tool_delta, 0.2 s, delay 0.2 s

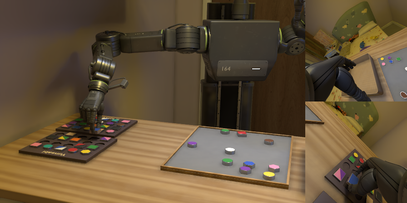R -177 369 1208, 0 100 0, -29 0 -96, 14, tips 12 21 105, 13 57 105, 6 37 56, -9 34 50, -18 34 45. L 423 42 1145, 0 100 0, -5 0 100, 81, tips 13 10 103, 18 -89 104, 3 -90 105, -11 -90 102, -24 -88 86. Base. Camera 415, 0 23 97, 100 -1 0

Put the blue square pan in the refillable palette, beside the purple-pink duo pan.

R494500510500500505486t501507498i501493498m500500500r500500500l500500500 L500500500
